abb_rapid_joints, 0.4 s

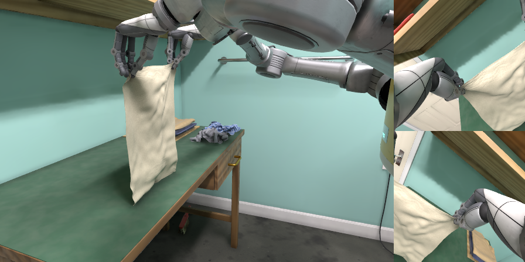R joints 91 38 -56 102 42 -92 73, 730 -15 1174, 38 1 -93, 93 3 38, 0, tips 18 48 133, 27 54 136, 6 50 135, -11 51 131. L joints 97 70 -75 114 54 -67 74, 729 208 1160, 38 -1 -93, -93 3 -38, 0, tips 18 -45 134, 26 -56 136, 7 -53 136, -11 -51 131. Torso joints 609. Base. Camera 340 742 1171, 37 -90 -25, -93 -38 -1
T_ROB_R: MoveAbsJ [91.1,38.3,-56.2,102.5,42.5,-92.3,72.9], vmax, fine, tool0;
T_ROB_R: g_MoveTo 0.0;
T_ROB_R: Set_thumb [18.1,47.6,133.4];
T_ROB_R: Set_index [26.6,54.3,135.8];
T_ROB_R: Set_middle [5.5,50.3,135.0];
T_ROB_R: Set_ring [-11.2,51.2,131.1];
T_ROB_L: MoveAbsJ [96.6,70.2,-75.4,113.9,53.7,-67.3,74.3], vmax, fine, tool0;
T_ROB_L: g_MoveTo 0.0;
T_ROB_L: Set_thumb [17.7,-45.1,133.6];
T_ROB_L: Set_index [25.8,-55.7,136.0];
T_ROB_L: Set_middle [7.5,-53.0,136.2];
T_ROB_L: Set_ring [-11.2,-51.2,131.3];
Set_torso [609.2];
Set_base [0.0,0.0,0.0];

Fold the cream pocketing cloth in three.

T_ROB_R: MoveAbsJ [89.2,39.1,-56.2,108.7,41.8,-95.5,76.3], vmax, fine, tool0;
T_ROB_R: g_MoveTo 0.5;
T_ROB_R: Set_thumb [23.4,87.1,109.0];
T_ROB_R: Set_index [17.3,27.5,121.2];
T_ROB_R: Set_middle [5.3,37.7,127.1];
T_ROB_R: Set_ring [-11.2,51.0,130.9];
T_ROB_L: MoveAbsJ [95.0,72.7,-75.3,119.9,51.9,-68.6,77.7], vmax, fine, tool0;
T_ROB_L: Set_thumb [23.3,-85.7,109.5];
T_ROB_L: Set_index [18.5,-29.0,122.0];
T_ROB_L: Set_middle [5.1,-38.5,127.5];
T_ROB_L: Set_ring [-11.2,-52.0,131.3];
Set_base [0.0,-0.1,0.0];
